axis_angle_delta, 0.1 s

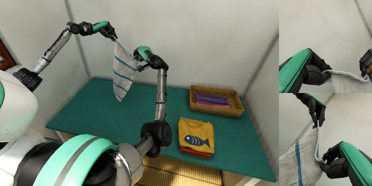R 696 -88 1289, 53 59 -61, 41 45 79, 0, tips 19 45 122, 22 63 126, 4 55 125, -12 53 122, -27 55 109. L 699 44 1401, 46 -44 -77, -71 33 -62, 0, tips 15 -40 125, 25 -50 126, 3 -48 126, -12 -47 122, -27 -49 110. Base. Camera -52 -361 1651, 74 26 -62, 31 -95 -4

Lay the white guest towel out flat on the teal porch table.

right position: 0.0 0.6 -0.4; rotation: -0.91 0.39 -0.12 0.5; thumb: -0.3 -0.5 0.1; index: -0.1 -0.5 -0.1; middle: 0.0 0.4 0.1; ring: 0.0 0.7 0.0; little: 0.0 0.7 0.0
left position: -0.1 0.1 0.2; rotation: -0.98 0.08 -0.18 0.4; thumb: 0.3 -2.5 -1.1; index: -0.6 1.4 -0.6; middle: 0.1 0.8 -0.4; ring: 0.0 -0.1 0.0; little: 0.0 0.0 0.0
base: 0.0 0.0 0.0
